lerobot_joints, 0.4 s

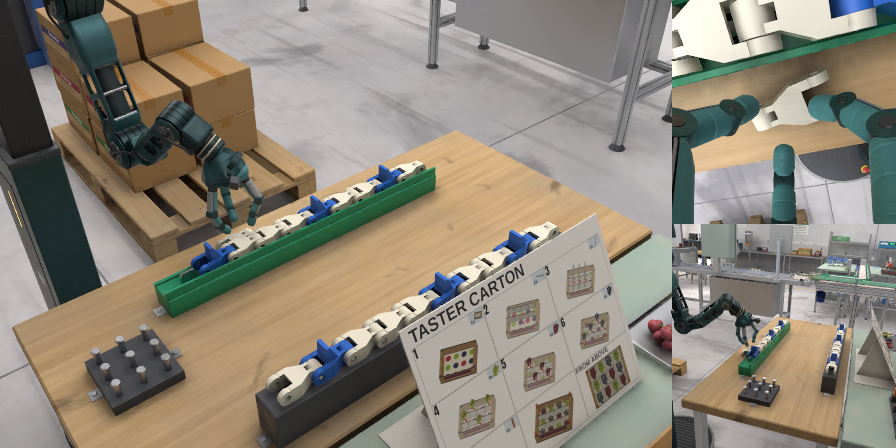R joints 84 13 117 23 -86 146, 165 -427 70, 0 -20 -98, -71 69 -14, 44, tips 0 -30 153, 26 15 153, -26 15 153. Torso joints 686. Base. Camera -378 -1499 921, 48 64 -59, 78 -62 -4
{"j1.pos": 83.9, "j2.pos": 12.9, "j3.pos": 117.1, "j4.pos": 22.8, "j5.pos": -85.9, "j6.pos": 145.8, "grip.pos": 30, "thumb_x.pos": 0.0, "thumb_y.pos": -30.4, "thumb_z.pos": 152.6, "index_x.pos": 26.1, "index_y.pos": 15.1, "index_z.pos": 152.6, "middle_x.pos": -26.3, "middle_y.pos": 15.2, "middle_z.pos": 152.8, "t1.pos": 685.7, "forward.pos": 0.0, "left.pos": 0.0, "turn_left.pos": 0.0}

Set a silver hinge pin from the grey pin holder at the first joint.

{"j1.pos": 84.1, "j2.pos": 9.7, "j3.pos": 112.3, "j4.pos": 23.3, "j5.pos": -79.4, "j6.pos": 142.8, "grip.pos": 30, "thumb_x.pos": 0.0, "thumb_y.pos": -30.3, "thumb_z.pos": 152.7, "index_x.pos": 25.8, "index_y.pos": 15.5, "index_z.pos": 152.6, "middle_x.pos": -26.4, "middle_y.pos": 14.8, "middle_z.pos": 152.9, "t1.pos": 685.8, "forward.pos": 0.0, "left.pos": 0.0, "turn_left.pos": 0.0}
